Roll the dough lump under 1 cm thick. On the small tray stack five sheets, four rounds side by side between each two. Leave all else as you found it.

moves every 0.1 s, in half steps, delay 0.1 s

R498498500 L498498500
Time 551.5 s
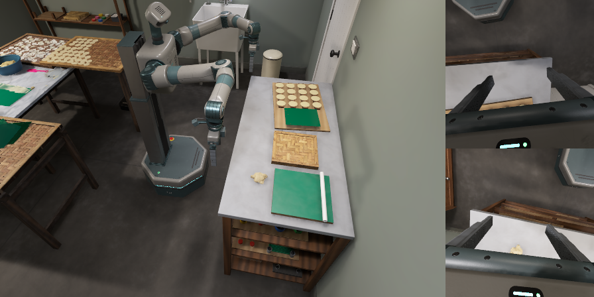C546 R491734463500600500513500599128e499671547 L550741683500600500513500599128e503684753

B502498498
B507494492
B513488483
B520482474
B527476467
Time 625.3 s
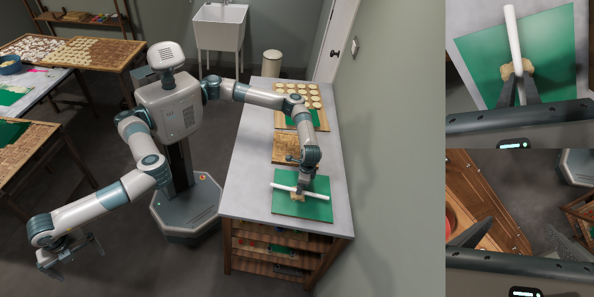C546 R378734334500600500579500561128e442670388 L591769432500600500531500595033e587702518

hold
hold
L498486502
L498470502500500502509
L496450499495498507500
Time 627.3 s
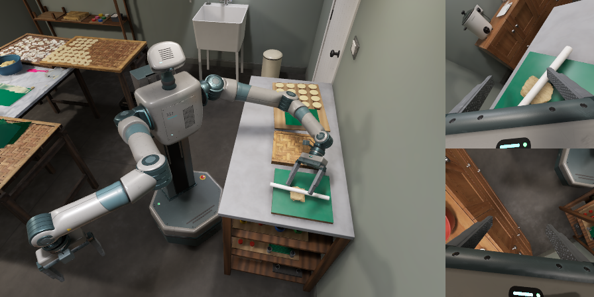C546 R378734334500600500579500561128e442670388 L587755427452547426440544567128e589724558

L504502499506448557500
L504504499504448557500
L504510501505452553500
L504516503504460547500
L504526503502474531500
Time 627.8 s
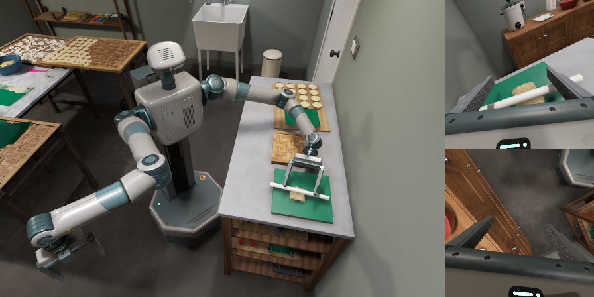C546 R378734334500600500579500561128e442670388 L588757426466534412409510539128e587727568

L502532502
L498528500
L498514500
L498504502500500500500
L498498502
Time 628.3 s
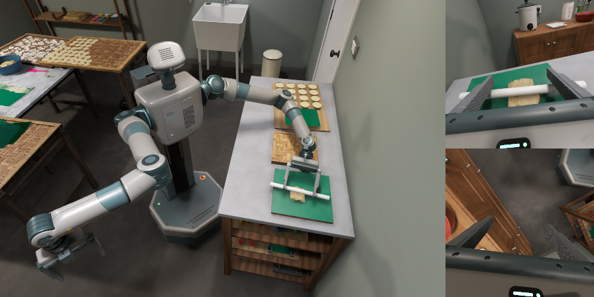C546 R378734334500600500579500561128e442670388 L589762426470531410405500532128e586730569

hold
hold
hold
hold
L498496500
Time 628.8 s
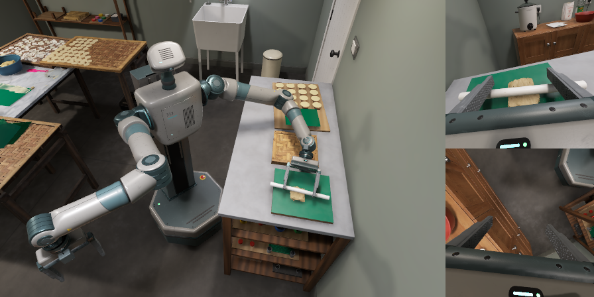C546 R378734334500600500579500561128e442670388 L589762426470531410405500532128e586730569

hold
hold
hold
hold
hold
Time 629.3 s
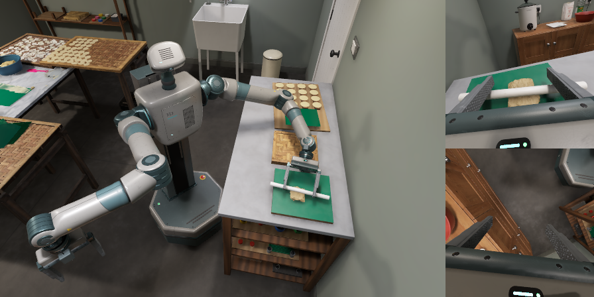C546 R378734334500600500579500561128e442670388 L589762426470531410405500532128e586730569

hold
hold
hold
hold
hold
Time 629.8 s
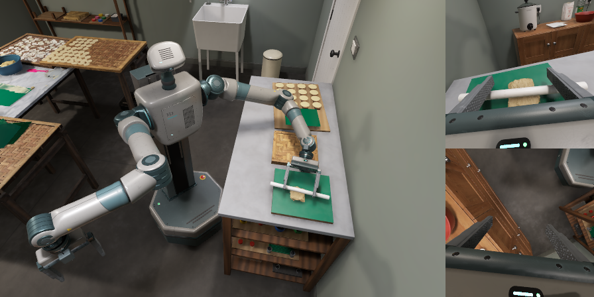C546 R378734334500600500579500561128e442670388 L589762426470531410405500532128e586730569

hold
hold
hold
hold
hold
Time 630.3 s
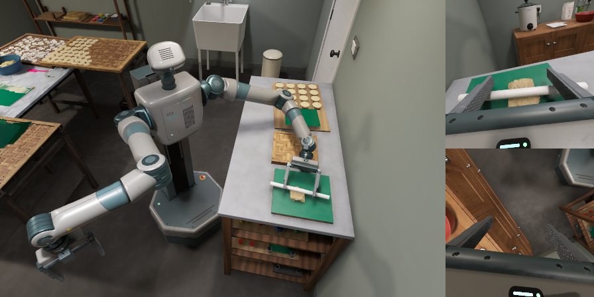C546 R378734334500600500579500561128e442670388 L589762426470531410405500532128e586730569

hold
hold
hold
hold
hold
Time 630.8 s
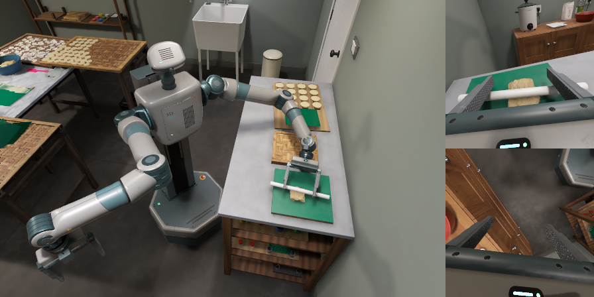C546 R378734334500600500579500561128e442670388 L589762426470531410405500532128e586730569

hold
hold
hold
hold
hold
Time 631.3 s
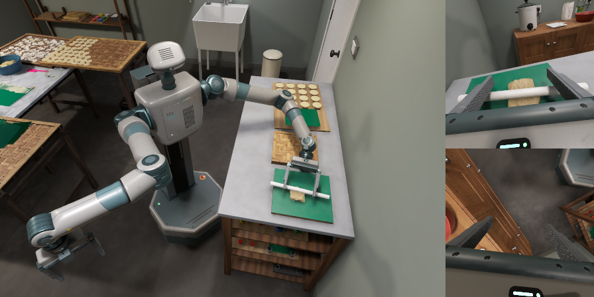C546 R378734334500600500579500561128e442670388 L589762426470531410405500532128e586730569

hold
hold
hold
L498506502e501500496
L498514502
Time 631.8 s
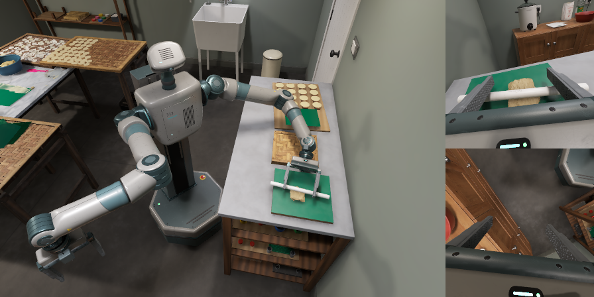C546 R378734334500600500579500561128e442670388 L589762426470531410405500532128e586730569

L498520502
L496522497
L494518487
L490516472
L485516464
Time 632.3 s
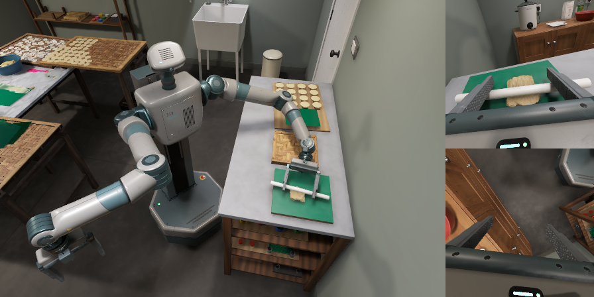C546 R378734334500600500579500561128e442670388 L588765425470530410405500532128e586731568

L483516459
L488514470
hold
hold
hold
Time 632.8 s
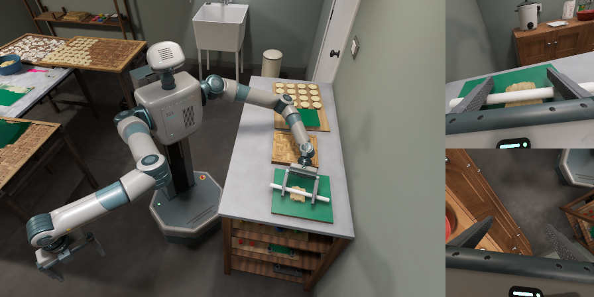C546 R378734334500600500579500561128e442670388 L586766419470531410405500532128e586733562

hold
L498498502
L500486502
L501474510
L505464519
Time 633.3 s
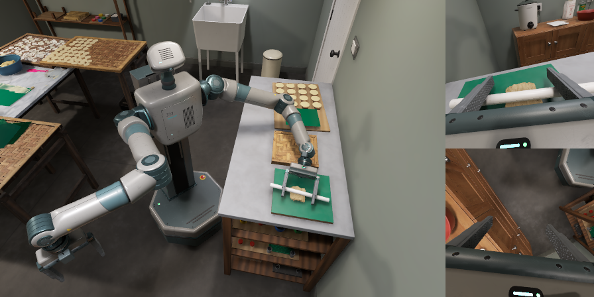C546 R378734334500600500579500561128e442670388 L586766419470531410405500532128e587732561

L507464533
L508474542
L510490542
L507506533
L505520521
